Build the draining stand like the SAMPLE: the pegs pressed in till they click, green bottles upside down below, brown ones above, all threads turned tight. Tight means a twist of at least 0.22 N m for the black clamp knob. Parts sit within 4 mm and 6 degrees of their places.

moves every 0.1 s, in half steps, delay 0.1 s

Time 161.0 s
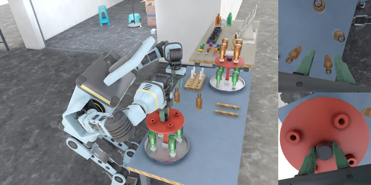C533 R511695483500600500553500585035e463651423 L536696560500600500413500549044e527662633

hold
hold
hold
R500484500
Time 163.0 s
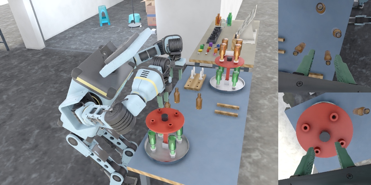C533 R511672482501600500555499584046e465642426 L536680560501600500413501549044e528656630

R498466500e501476504 L500468500498500500500e496474499
R498468500e500476502 L500468500e496474499
R500462500e499470504 L500462500e497468497
R500460500e497466505 L500460500e493464494
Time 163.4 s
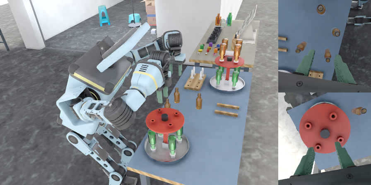C533 R511664482501600499555500584046e465636427 L536673560501600500413501549044e527650629

R500464502e497470505 L498464500e493466494
R500464502e497470505 L498464500e493466496
R500460500500500498500e495464505 L500460502500500498500e490462498
R500456500e492460506 L500456502e488456499
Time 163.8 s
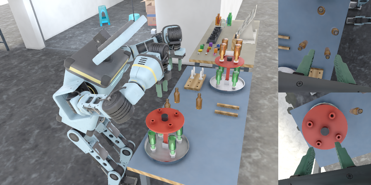C533 R511655483501600499554500584046e465629428 L536664560501600500413501549044e526643629

R498452500e492460508 L498452500e486454499
R498452500e491460512 L500452500e486454497
R500460500e491464512 L500460500e484458498
R500466500e490468514 L500466500e482462498
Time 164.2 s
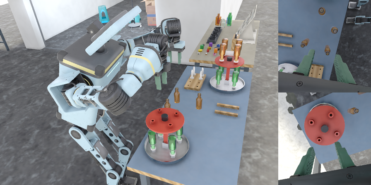C533 R510645482502600500555499584046e462620430 L536654560502600500413502549044e523632628

R502468500e486468515 L500468498e478460497
R502480499500502502500e484474517 L502478499500500502500e476464498
R504492499e492492515 Le484482498
R504504499501500502500e504512509 L504504499501500502500
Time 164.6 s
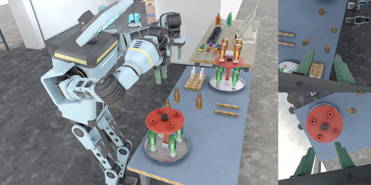C533 R511638482502600499555500584046e460613433 L536647560501600500413501549044e518624628

R502510499 L502510499
hold
L498492501
R498494501
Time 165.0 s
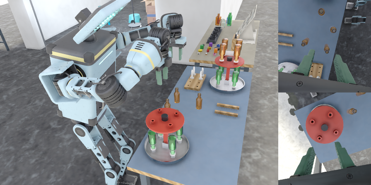C533 R511639482500600500555500584046e460615434 L537648560500600501413500549044e517624627

hold
B500502494
B499505483
B499509470
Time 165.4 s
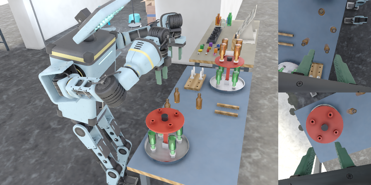C533 R511639482500600500555500583046e459615434 L537648559500600500413500549044e518624627

B499513459
B499516448
B499518440
B500520433
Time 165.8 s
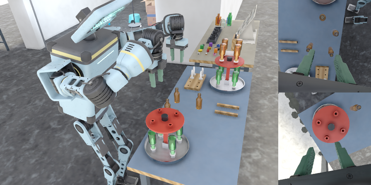C533 R502639475500600500567500574046e442615435 L539648548500600500421500561044e532624615

B500522428
B499523426
B499522426
B499521428
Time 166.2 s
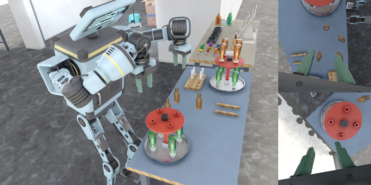C533 R489639467501600500580500560046e424615439 L539648531500600500434500575044e544624601

B499520432
B499519439
B500516448
B500513458
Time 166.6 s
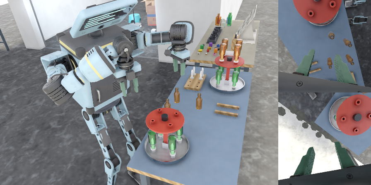C533 R473639461501600500591499542046e404615447 L535648514500600500451500587044e555624581

B499509469
B499505482
hold
hold
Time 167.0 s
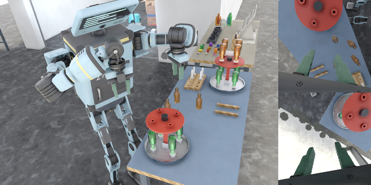C533 R466639460500600500594500533046e395615453 L533648506500600500460500592044e559624571

hold
hold
hold
L517518541500500500488e518492552
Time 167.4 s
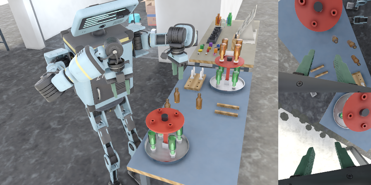C533 R465639460500600500594500533046e396615453 L533648506501600500460500592044e558624571

R500500500 L532536580e533482603
L540542598e530482623
L538544598e521502616
L538542596
